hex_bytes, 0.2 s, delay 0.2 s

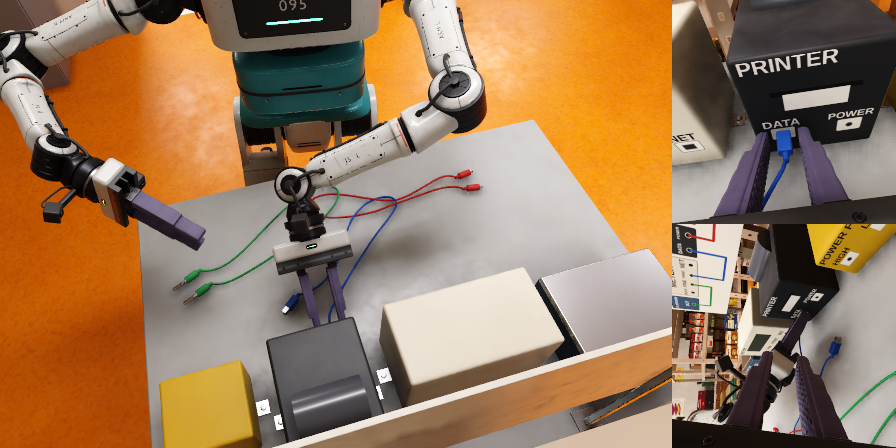R -253 672 432, 86 34 -39, -31 94 14, 26. L -33 802 319, 22 57 -79, -96 0 -27, 32. Base. Camera 1650, -3 83 56, 100 3 0

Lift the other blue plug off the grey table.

7CB8368DA696828838CC38307D26C5800800800C03800800800
